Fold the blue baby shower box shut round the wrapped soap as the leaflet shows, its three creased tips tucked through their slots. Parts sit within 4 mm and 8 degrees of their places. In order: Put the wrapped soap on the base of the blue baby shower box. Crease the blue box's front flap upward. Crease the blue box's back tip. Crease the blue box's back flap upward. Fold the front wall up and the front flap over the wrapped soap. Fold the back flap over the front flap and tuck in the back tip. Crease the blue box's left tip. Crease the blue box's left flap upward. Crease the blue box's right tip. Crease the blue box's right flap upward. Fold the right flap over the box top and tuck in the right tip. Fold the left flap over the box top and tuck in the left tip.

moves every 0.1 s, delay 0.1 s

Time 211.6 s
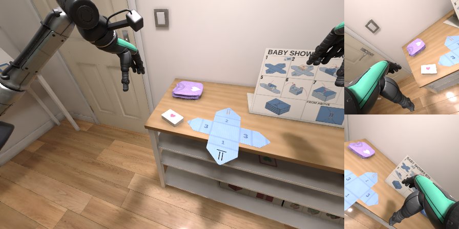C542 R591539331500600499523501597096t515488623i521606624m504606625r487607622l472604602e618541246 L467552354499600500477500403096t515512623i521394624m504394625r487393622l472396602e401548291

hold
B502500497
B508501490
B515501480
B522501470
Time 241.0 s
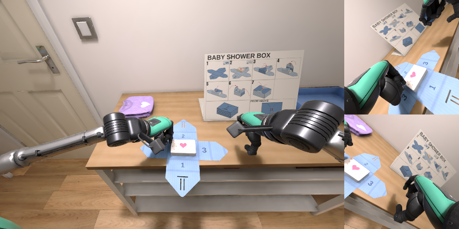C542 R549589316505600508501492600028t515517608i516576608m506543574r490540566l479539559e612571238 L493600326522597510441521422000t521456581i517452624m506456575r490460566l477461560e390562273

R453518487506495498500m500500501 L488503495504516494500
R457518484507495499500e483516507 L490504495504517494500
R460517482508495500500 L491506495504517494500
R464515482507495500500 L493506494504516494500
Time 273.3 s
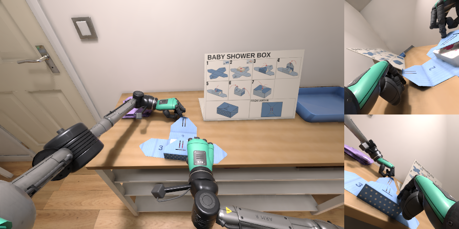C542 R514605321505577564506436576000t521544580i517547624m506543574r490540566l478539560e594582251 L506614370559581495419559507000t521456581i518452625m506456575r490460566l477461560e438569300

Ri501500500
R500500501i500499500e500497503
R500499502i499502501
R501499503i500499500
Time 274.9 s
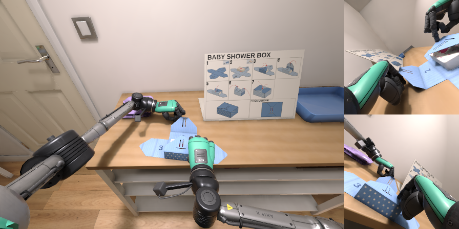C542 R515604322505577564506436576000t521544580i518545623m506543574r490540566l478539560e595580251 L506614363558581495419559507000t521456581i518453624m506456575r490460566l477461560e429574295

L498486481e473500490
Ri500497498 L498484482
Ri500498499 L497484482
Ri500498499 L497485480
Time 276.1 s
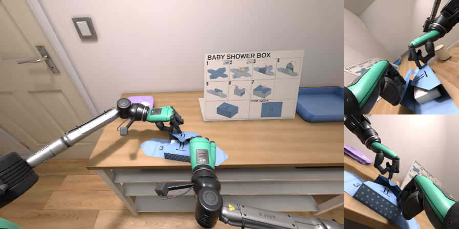C542 R516605322505577564506436576000t521544580i519539620m506543574r490540566l478539560e596580251 L502603338559581495419559506000t521456581i517452625m506456575r490460566l477461560e403573281

L500500498
hold
Ri500500501
L500500499
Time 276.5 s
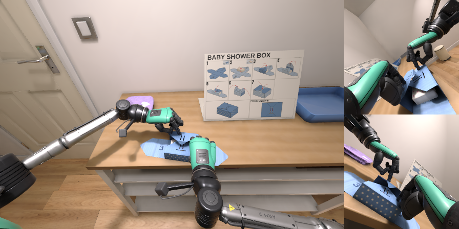C542 R516605322505577564506436576000t521544580i519539621m506543574r490540566l478539560e596580251 L502603338559581495420559506000t521456581i517452625m506456575r490460566l477461560e403573281

R501499500 L499500497e497496500
R501498501i500499499 L499501494
Ri500499499 L499501493
R500498501i500499499 L499501493
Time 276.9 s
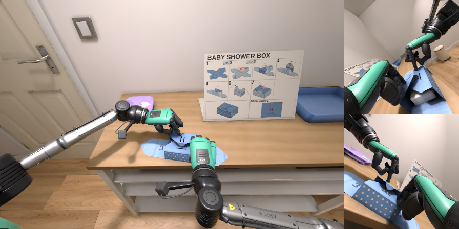C542 R516604323505577564506436576000t521543580i518543623m506543574r490540566l478539560e596580251 L502603336559581495420559506000t521456581i517452625m506456575r490460566l477461560e402572280

Ri500501500 L499500496
Ri499503501
Ri499505502
Ri499505502
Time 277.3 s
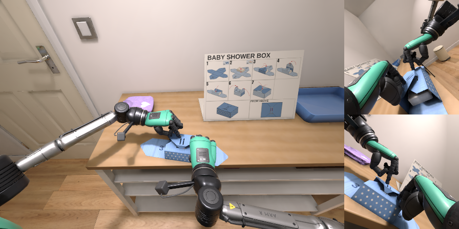C542 R516604323505577564506436576000t521544580i518545624m506543574r490540566l478539560e596580251 L502603335559581495420559507000t521456581i517452625m506456575r490460566l477461560e401572279

Ri500502501
R500501500i500501500
R500501499
R500501498
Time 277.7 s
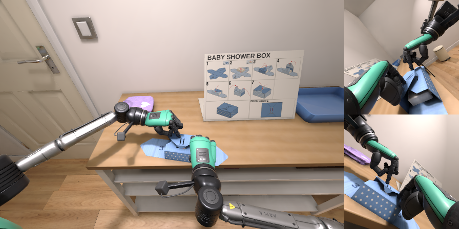C542 R516604323505577564506436576000t521544580i517548624m506543574r490540566l478539560e596580251 L502603335559581495420559506000t521456581i517452625m506456575r490460566l477461560e401572279

R499500497
R499500496
R499499497
hold
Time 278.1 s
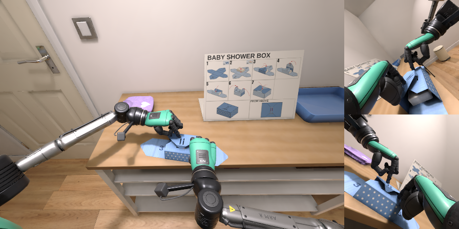C542 R516604322505577564506436576000t521544580i517548624m506543574r490540566l478539560e596581250 L502603335559581495420559507000t521456581i517452625m506456575r490460566l477461560e401572279

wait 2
R500501499
hold
R500501498
R500501498i499503501
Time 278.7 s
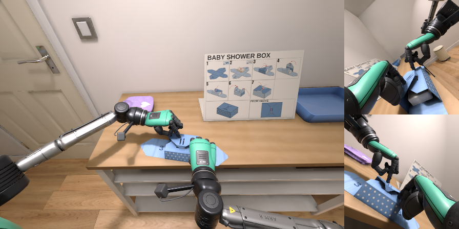C542 R516605321505577564506436576000t521544580i517548624m506543574r490540566l478539560e596581250 L502603335559581495420559507000t521456581i517452625m506456575r490460566l477461560e401572279

R500501498
R500500498 Li500501500
hold
hold
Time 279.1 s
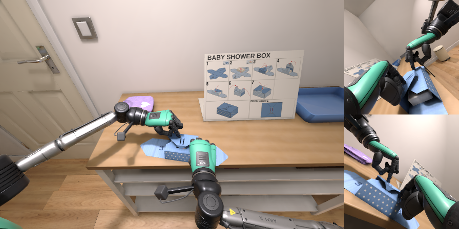C542 R516605320505577564506436576000t521544580i517551625m506543574r490540566l478539560e596581250 L502603335559581495420559506000t521456581i517452625m506456575r490460566l477461560e401572279

hold
R499499499i500499500
R499499498
Ri500498500
R500500499i501496499
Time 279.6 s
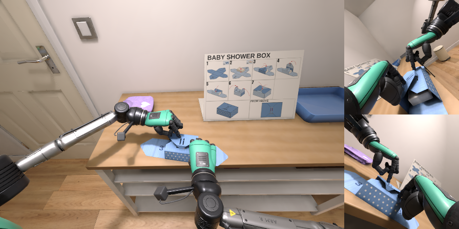C542 R515605320505577564506436576000t521544580i517551626m506543574r490540566l478539560e596581250 L502603335559581495420559506000t521456581i517452625m506456575r490460566l477461560e401572279

Ri500498499
hold
Ri500499500
hold
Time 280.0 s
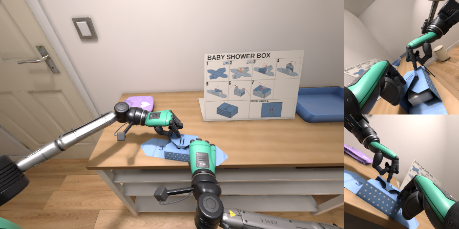C542 R515605320505577564506436576000t521544580i517546624m506543574r490540566l478539560e596581250 L502603335559581495420559507000t521456581i517452625m506456575r490460566l477461560e401572279

hold
R500499499i500501500
R500499497
hold
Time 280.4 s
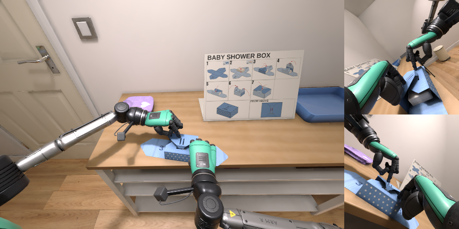C542 R515605320505577564506436576000t521544580i517548624m506543574r490540566l478539560e596581249 L502603335559581495420559506000t521456581i517452625m506456575r490460566l477461560e401572279

Ri499503501
hold
hold
Li500501500
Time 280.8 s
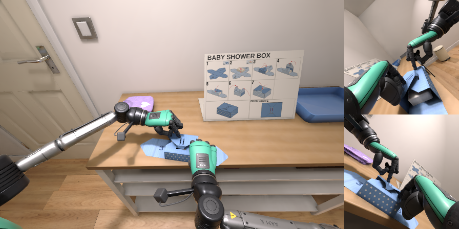C542 R515605319505577564506436576000t521544580i517551625m506543574r490540566l478539560e596581249 L502603335559581495420559506000t521456581i517452625m506456575r490460566l477461560e401572279

hold
R499500499
hold
hold
hold
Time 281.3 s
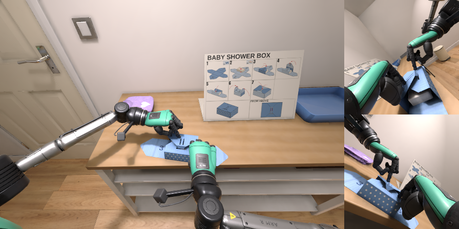C542 R515605319505577564506436576000t521544580i517551625m506543574r490540566l478539560e596581249 L502603335559581495420559507000t521456581i517453624m506456575r490460566l477461560e401572279

R500501499
R500501498
Li500499500
Ri500499500
Li500498501
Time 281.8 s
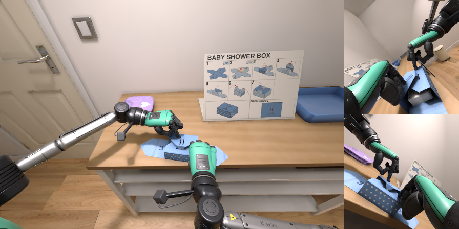C542 R515605318505576564506436576000t521544580i517552626m506543574r490540566l478539560e596582249 L502603335559581495420559507000t521456580i518454624m506456575r490460566l477461560e401572279

Ri501497499
Ri501495498
L500499500
R500500499i501494498
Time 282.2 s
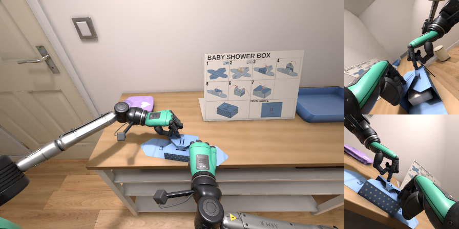C542 R515605318505577564506436576000t521544580i517548624m506543574r490540566l478539560e596582249 L502603335559581495420559506000t521456581i518453624m506456575r490460566l477461560e401572279

Ri500496499 Li499498500
hold
Ri500499500
Ri500501500 Li499497501
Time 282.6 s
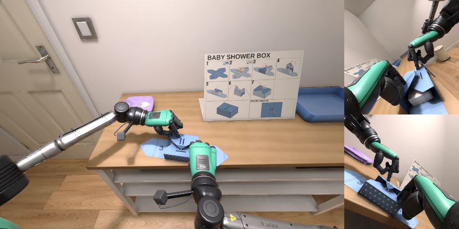C542 R515605318505577564506436576000t521544580i518545624m506543574r490540566l478539560e596582249 L502603335559581495420559507000t521456580i517453624m506456575r490460566l477461560e401572279

Li499496501
R500500501i500501500
R500500502
R500499503 Li499496501
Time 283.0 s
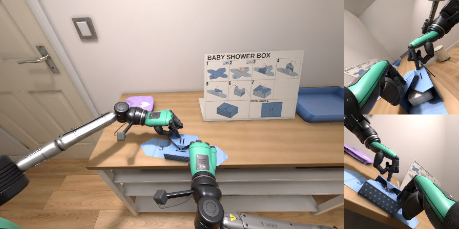C542 R515605319505577564506436576000t521544580i518545623m506543574r490540566l478539560e596582249 L502603335559581495420559507000t521456581i517453624m506456575r490460566l477461560e401572279

R500498503
R500497502
R501497501 Li499495501
R501496501i499502501
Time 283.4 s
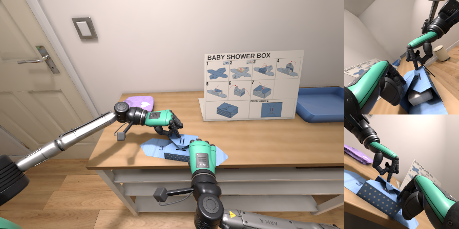C542 R515604319505577564506436576000t521544580i518545623m506543574r490540566l478539560e596581249 L502603335559581495420559507000t521456581i517452624m506456575r490460566l477461560e401572279

R500496501
Re500497504
Ri500502501
hold
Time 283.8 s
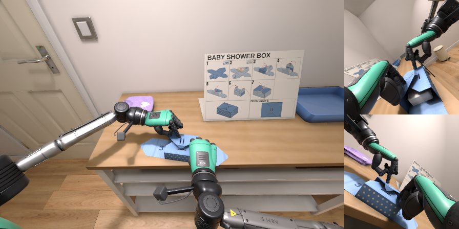C542 R515603320505576564506436576000t521544580i517546624m506543574r490540566l478539560e596581250 L502603335559581495420559506000t521456581i517452625m506456575r490460566l477461560e401572279

R500500499 Li499495501
hold
hold
Li499495501
R499500497
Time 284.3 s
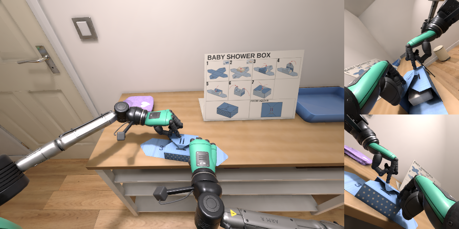C542 R515603320505577564506436576000t521544580i518548625m506543574r490540566l478539560e596580250 L502603335559581495420559507000t521456581i517452625m506456575r490460566l477461560e401572279

R498499492
R497500485 Li499495501
R495501481
R496505482
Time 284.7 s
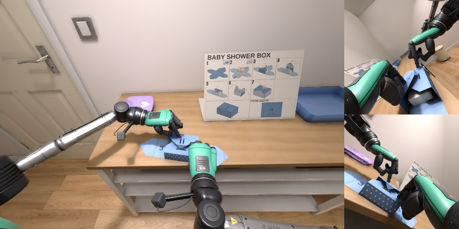C542 R514604314505577564506436576000t521544580i518548625m506543574r490540566l478539560e596582249 L502603335559581495420559506000t521456581i517451625m506456575r490460566l477461560e401572279

R497511487
R499513494
R500509500e499500501
R500505503
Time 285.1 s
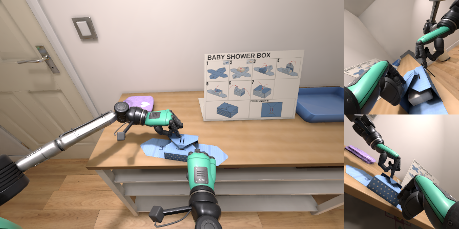C542 R513607311505577564506436576000t521544580i518548625m506543574r490540566l478539560e595584247 L502603335559581495420559506000t521456581i517451625m506456575r490460566l477461560e401572279

R501502503
R501500502
hold
hold
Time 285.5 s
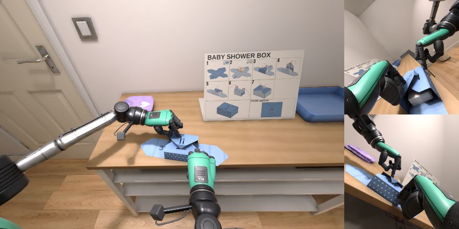C542 R514608312505576564506436576000t521544580i518548625m506543574r490540566l478539560e595583248 L502603335559581495420559507000t521456581i517451625m506456575r490460566l477461560e401572279

R500500500 Li499495501
hold
hold
Li499494501
R499498499
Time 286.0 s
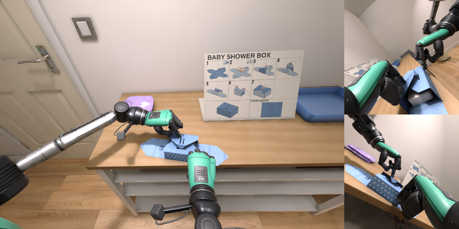C542 R514608312505576564506436576000t521544580i518548625m506543574r490540566l478539560e595583248 L502603335559581495420559507000t521456581i517451625m506456575r490460566l477461560e401572279

R499495498
R500491500
R502487506
R503488513
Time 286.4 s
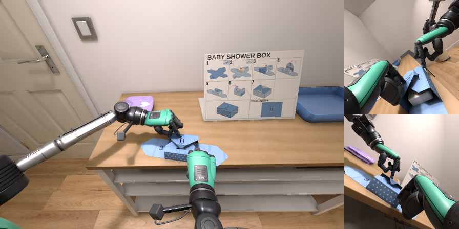C542 R514605313505577564506436576000t521544580i518548625m506543574r490540566l478539560e595583248 L502603335559581495420559507000t521456581i517450625m506456575r490460566l477461560e401572279

R504493518
R504500517
R503504512
R501504505e501497502
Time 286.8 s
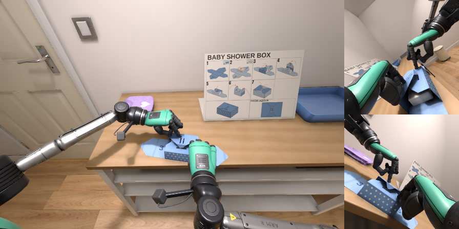C542 R515604319505577564506436576000t521544580i518548625m506543574r490540566l478539560e596581249 L502603335559581495420559506000t521456581i517450625m506456575r490460566l477461560e401572279

R501503502
R500502500
hold
hold
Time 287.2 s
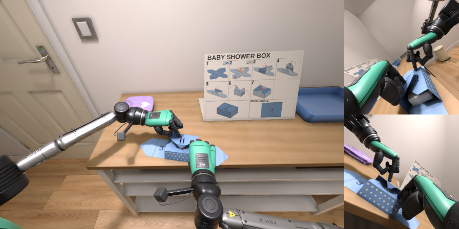C542 R515605320505577564506436576000t521544580i517548625m506543574r490540566l478539560e596581250 L502603335559581495420559506000t521456581i517450625m506456575r490460566l477461560e401572279

R500500500i499499500
hold
hold
L501500501
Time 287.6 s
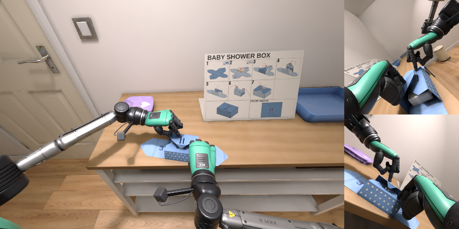C542 R515605320505577564506436576000t521544580i517547624m506543574r490540566l478539560e596581250 L502603335559581495420559506000t521456581i517450625m506456575r490460566l477461560e401572279

L501501503i499496501
L501502503
L501502503
Li500498500
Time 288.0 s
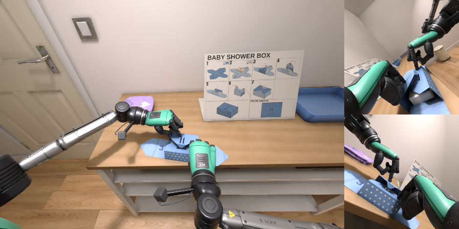C542 R515605320505577564506436576000t521544580i517547624m506543574r490540566l478539560e596581250 L502604336559581495420559506000t521456581i517448626m506456575r490460566l477461560e402572280

Li500499500
Ri499501500
Li499497500
Ri499502501
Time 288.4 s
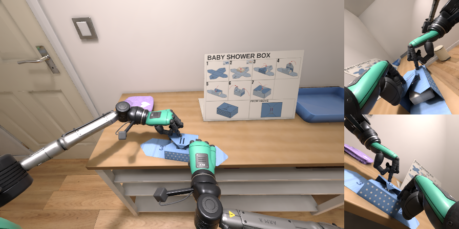C542 R515605320505577564506436576000t521544580i517547624m506543574r490540566l478539560e596581250 L502604336559581495420559507000t521456581i517451625m506456575r490460566l477461560e402572280

hold
hold
L500501500i499496501
hold
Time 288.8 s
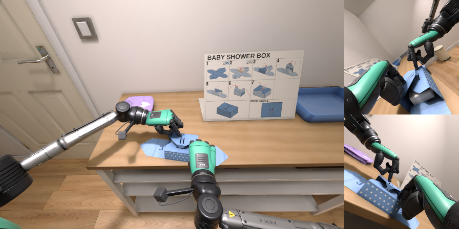C542 R515605320505577564506436576000t521544580i517549625m506543574r490540566l478539560e596581250 L502604336559581495420559507000t521456581i517451625m506456575r490460566l477461560e402572280

Ri500499500 L500501501
Li499497500
L500500500
hold
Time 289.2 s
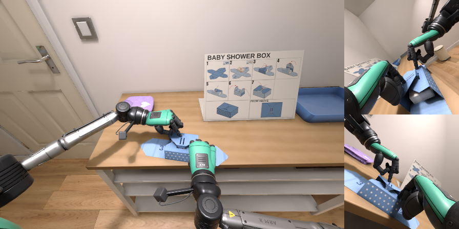C542 R515605320505577564506436576000t521544580i517548625m506543574r490540566l478539560e596581250 L502604336559581495420559506000t521456581i517450625m506456575r490460566l477461560e402573280

hold
Li499496501
L500500501
hold
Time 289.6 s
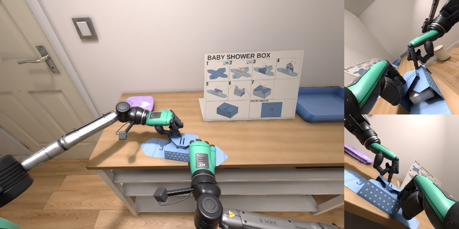C542 R515605320505577564506436576000t521544580i517548625m506543574r490540566l478539560e596581250 L502604337559581495420559506000t521456581i517449625m506456575r490460566l477461560e402573280

Li499497500
hold
hold
Ri500499500
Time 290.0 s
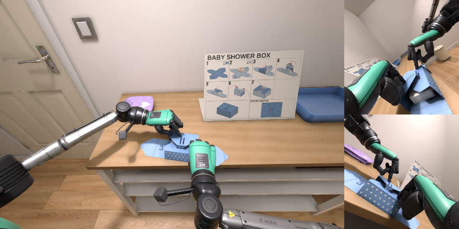C542 R515605320505577564506436576000t521544580i517548625m506543574r490540566l478539560e596581250 L502604337559581495420559506000t521456581i517450625m506456575r490460566l477461560e402573280

hold
L500501500
hold
L500501499
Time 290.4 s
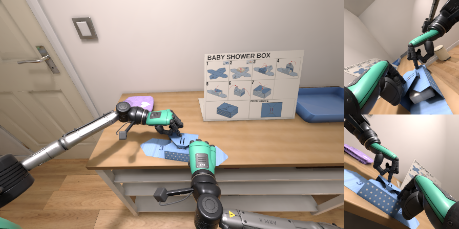C542 R515605320505577564506436576000t521544580i517548625m506543574r490540566l478539560e596581250 L502605337559581495420559507000t521456581i517450625m506456575r490460566l477461560e403573280

hold
hold
hold
R500500499
R500499498 L500500499
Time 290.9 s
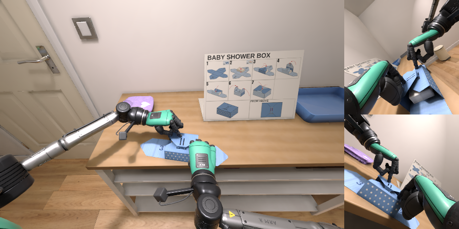C542 R515605320505577564506436576000t521544580i517548625m506543574r490540566l478539560e596581250 L502605336559581495420559507000t521456581i517450625m506456575r490460566l477461560e402573280

R500499497 L499500498
R500499497 L499500497
R500499498 L499499497i499496501
R500499498 L500499498
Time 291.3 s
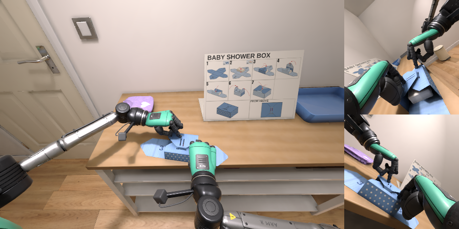C542 R515605319505576564506436576000t521544580i517548625m506543574r490540566l478539560e596581250 L502605336559581495420559506000t521456581i517450625m506456575r490460566l477461560e402573280

hold
hold
hold
Li500498500
L500500499
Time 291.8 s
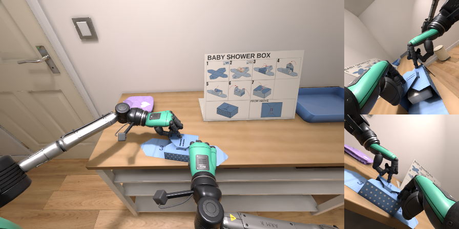C542 R515605318505577564506436576000t521544580i517548624m506543574r490540566l478539560e596581249 L502605335559581495420559506000t521456581i517450625m506456575r490460566l477461560e402573280

hold
L500500499
L500500499
L500500498i499496501
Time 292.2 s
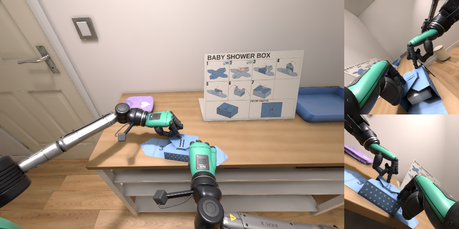C542 R515605318505577564506436576000t521544580i517548624m506543574r490540566l478539560e596581249 L502605335559581495420559507000t521456581i517451625m506456575r490460566l477461560e401573279

hold
hold
hold
hold
R500499500
